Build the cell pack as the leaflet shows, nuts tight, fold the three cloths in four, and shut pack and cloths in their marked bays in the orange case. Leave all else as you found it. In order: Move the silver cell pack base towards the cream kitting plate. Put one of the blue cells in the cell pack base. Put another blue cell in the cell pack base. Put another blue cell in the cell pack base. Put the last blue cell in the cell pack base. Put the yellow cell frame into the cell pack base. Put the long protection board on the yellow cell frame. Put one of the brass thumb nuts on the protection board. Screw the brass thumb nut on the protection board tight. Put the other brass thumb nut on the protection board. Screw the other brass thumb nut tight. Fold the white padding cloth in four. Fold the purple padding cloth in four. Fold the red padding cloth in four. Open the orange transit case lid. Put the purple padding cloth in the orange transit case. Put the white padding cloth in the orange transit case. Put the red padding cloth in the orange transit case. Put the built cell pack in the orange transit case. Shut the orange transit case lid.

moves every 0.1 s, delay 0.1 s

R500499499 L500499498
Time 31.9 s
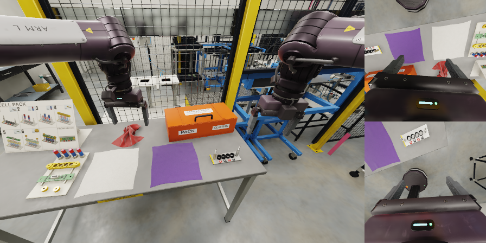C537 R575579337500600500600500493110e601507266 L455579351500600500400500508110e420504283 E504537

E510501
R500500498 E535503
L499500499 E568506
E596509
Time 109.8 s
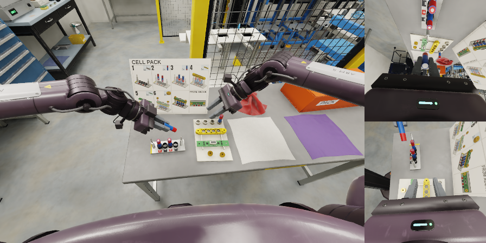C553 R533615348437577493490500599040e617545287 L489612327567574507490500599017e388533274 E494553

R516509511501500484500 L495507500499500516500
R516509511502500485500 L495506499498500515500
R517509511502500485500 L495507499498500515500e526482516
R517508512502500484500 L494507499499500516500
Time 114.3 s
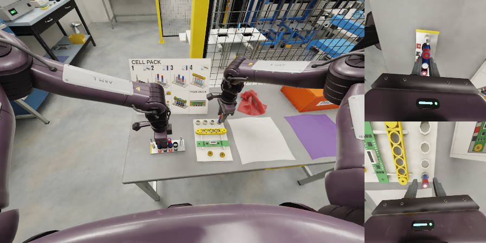C553 R555645364499600500489500599040e592542307 L481644328500600500490500599017e427530299 E494553

hold
L500500498
hold
hold
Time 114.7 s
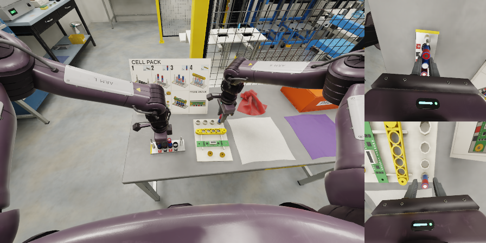C553 R555645364499600500489500599040e592542307 L481645328500600500489500599017e427530300 E494553

L499500499
hold
R499499498500500499460 L499500499500500500523
hold
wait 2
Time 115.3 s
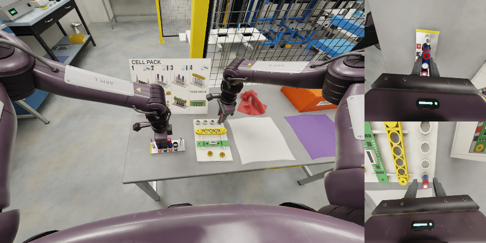C553 R555645364500600500489500599040e591542307 L481645328500600500490500599017e427530300 E494553

hold
hold
hold
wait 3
R500497499 L499496499
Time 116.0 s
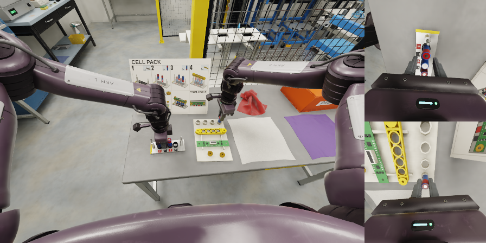C553 R555645364500600500489500599017e591542307 L481645328500600500490500599040e427530300 E494553

R500495499 L499493499
R499492498 L499488499
R499489498 L499484499
R499485498e497492500 L499480498
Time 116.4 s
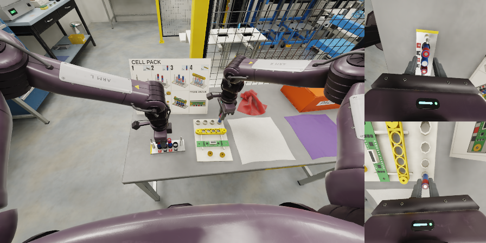C553 R555643364500600500489500599017e592541307 L481641328500600500490500599040e427529299 E494553

R499481498e498490499 L500478498
R498477497e499489498 L500477499
R496474495500500501500 L499478499500500499500
R493474493499500504500 L499480499500500496500
